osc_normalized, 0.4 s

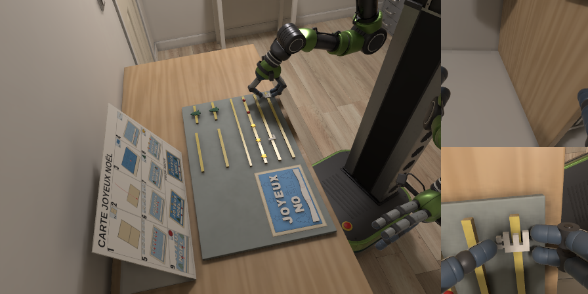R 354 -264 23, 2 -1 -100, -95 31 -2, 30, tips 0 -24 130, 12 23 131, -12 23 131. L 492 370 144, 94 -5 -34, -34 2 -94, 126, tips 0 75 145, 12 -74 147, -12 -74 147. Base. Camera 869 469 776, -25 -61 -76, -88 47 -9

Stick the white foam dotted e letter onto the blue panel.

[0.000, 0.000, 0.000, 0.000, 0.000, 0.000, 0.72, 0.000, 0.046, -0.001, 0.000, -0.032, 0.001, 0.000, -0.035, 0.001, 0.000, 0.000, 0.000, 0.000, 0.000, 0.000, -1.00, 0.000, 0.000, 0.000, 0.000, 0.000, 0.000, 0.000, 0.000, 0.000, 0.000, 0.000, 0.000]
